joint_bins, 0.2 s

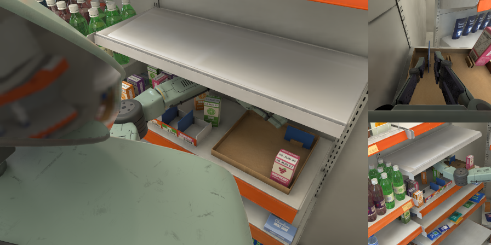R joints -24 85 86 67 33 74 80, 766 -308 844, -36 -83 -42, -92 40 0, 19. Torso joints 548. Base. Camera 70 -172 1417, 72 19 -67, 22 -97 -4

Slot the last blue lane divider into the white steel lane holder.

134 125 129 127 130 125 129 40 128 128 128 128
